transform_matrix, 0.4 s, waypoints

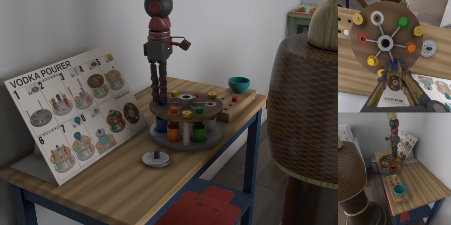R 524 50 958, -2 -1 -100, -7 100 -1, 19. Camera 37 1176 1448, 35 -84 -41, -93 -38 -1
matrix: -0.997 -0.072 -0.017 0.524 -0.072 0.997 -0.009 0.050 0.018 -0.008 -1.000 0.958; gripper: 0.019

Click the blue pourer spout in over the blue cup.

matrix: -0.997 -0.071 -0.013 0.521 -0.071 0.997 -0.008 0.050 0.013 -0.007 -1.000 0.943; gripper: 0.010
